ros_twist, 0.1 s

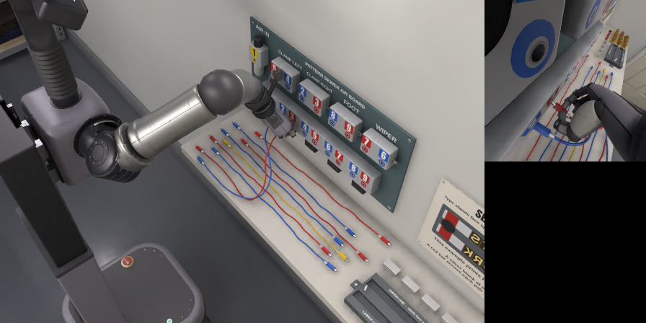R 546 -172 141, 42 30 -86, 5 -95 -31, 0, tips 14 29 90, 16 47 93, 5 38 52, -9 36 46. Base. Camera -143 -952 1269, 36 52 -77, 80 -60 -4

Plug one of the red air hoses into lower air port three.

twist: {linear: {x: 0.006, y: -0.004, z: 0.003}, angular: {x: -0.16, y: -0.04, z: 0.02}}
gripper: {position: 0.000}
thumb: {thumb_x: 0.005, thumb_y: 0.021, thumb_z: -0.016}
index: {index_x: 0.003, index_y: -0.015, index_z: -0.020}
middle: {middle_x: 0.000, middle_y: 0.000, middle_z: 0.000}
ring: {ring_x: 0.000, ring_y: 0.000, ring_z: 0.000}
cmd_vel: {linear: {x: 0.000, y: 0.000}, angular: {z: 0.00}}
